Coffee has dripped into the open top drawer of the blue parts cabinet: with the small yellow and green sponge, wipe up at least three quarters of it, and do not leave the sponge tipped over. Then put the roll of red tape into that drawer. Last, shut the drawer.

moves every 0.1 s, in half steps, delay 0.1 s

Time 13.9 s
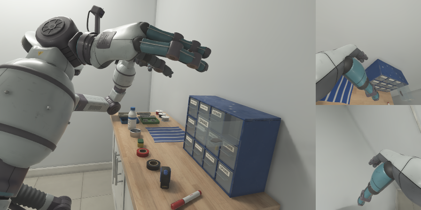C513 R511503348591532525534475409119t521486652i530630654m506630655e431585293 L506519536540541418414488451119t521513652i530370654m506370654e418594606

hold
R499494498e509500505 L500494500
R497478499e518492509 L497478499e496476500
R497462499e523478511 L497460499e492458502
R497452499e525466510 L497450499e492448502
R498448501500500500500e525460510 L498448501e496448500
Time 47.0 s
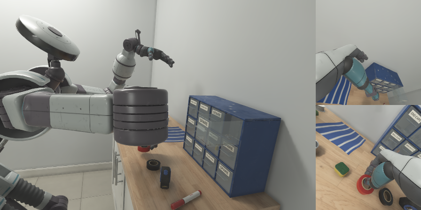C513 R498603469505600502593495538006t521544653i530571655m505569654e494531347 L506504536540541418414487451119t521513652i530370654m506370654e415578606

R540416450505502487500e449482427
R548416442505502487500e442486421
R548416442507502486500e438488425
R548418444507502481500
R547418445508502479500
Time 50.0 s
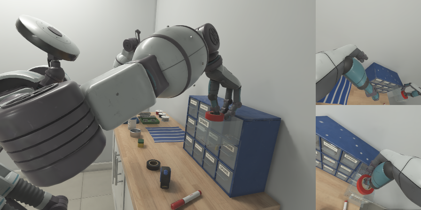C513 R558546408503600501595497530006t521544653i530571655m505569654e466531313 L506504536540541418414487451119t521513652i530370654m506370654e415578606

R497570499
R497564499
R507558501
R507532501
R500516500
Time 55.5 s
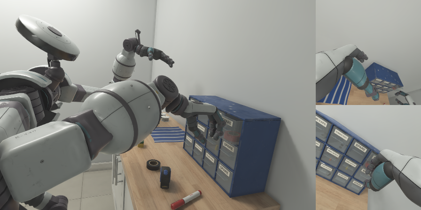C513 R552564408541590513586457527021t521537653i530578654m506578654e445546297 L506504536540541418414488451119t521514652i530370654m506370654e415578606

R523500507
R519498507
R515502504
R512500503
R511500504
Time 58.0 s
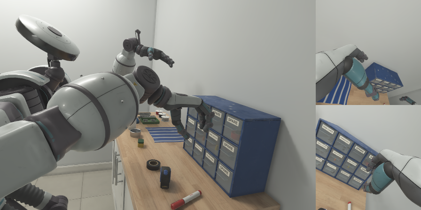C513 R536557403541590513586456528046t521525653i530591654m506591654e433547292 L506504536540541418414487451119t521514652i530370654m506370654e415578606

hold
hold
hold
hold
hold
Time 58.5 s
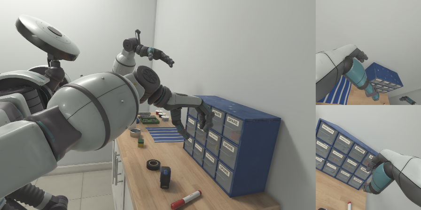C513 R536557403541590513586457528046t521525653i530591654m506591654e433547292 L506504536540541418414487451119t521514652i530370654m506370654e415578606

hold
hold
hold
hold
hold
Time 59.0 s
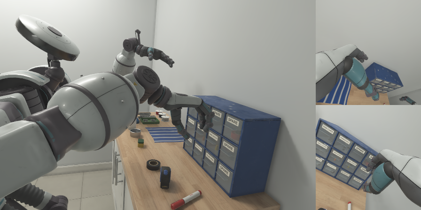C513 R536557403541590513586457528046t521525653i530591654m506591654e433547292 L506504536540541418414487451119t521514652i530370654m506370654e415578606

done
